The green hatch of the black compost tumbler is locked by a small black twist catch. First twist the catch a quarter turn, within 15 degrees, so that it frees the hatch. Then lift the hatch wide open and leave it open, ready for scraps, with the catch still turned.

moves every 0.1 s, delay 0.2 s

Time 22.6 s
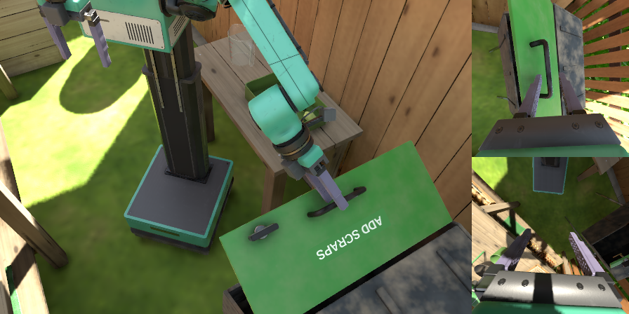C553 R423627406500600501596500473080e358582441 L549662343558575467539440430036e486575415

L486510525493500496500
L494521511494500496500
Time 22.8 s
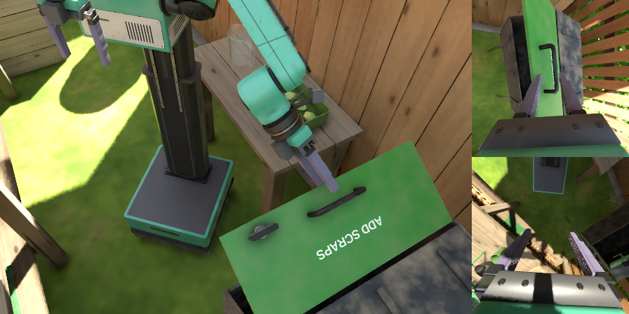C553 R423627407500600500596500473080e358582441 L544659352559572463537436433036e481569421

L499525501495500497500
L504524494493500496500
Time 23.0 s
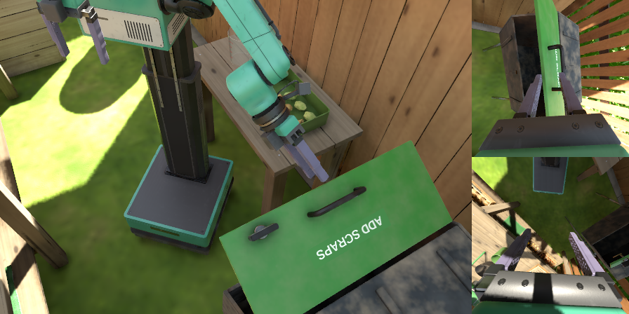C553 R422627407500600500596500473080e358582441 L542662356561568459535431437036e474569421

L509521486490500495500
L511518480489500494500
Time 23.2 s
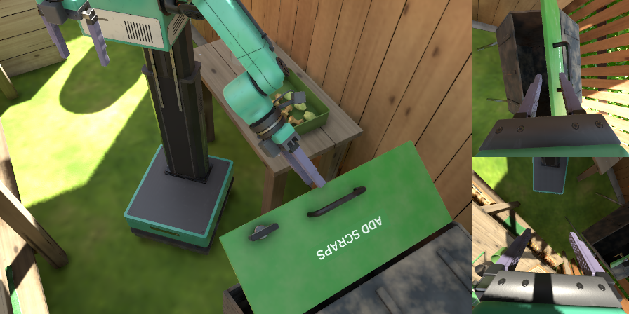C553 R422627406500600500596500473080e358582441 L542668355563565457533427440036e470573417

L512515478488500494500
L510511481490500495500
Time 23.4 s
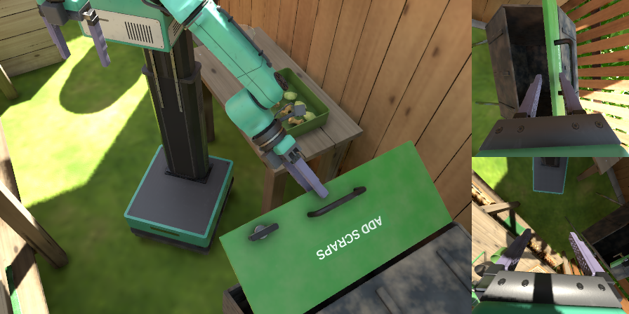C553 R423627406500600500596500473080e358582441 L544672352565560453531423444036e466581410

L505505490
hold
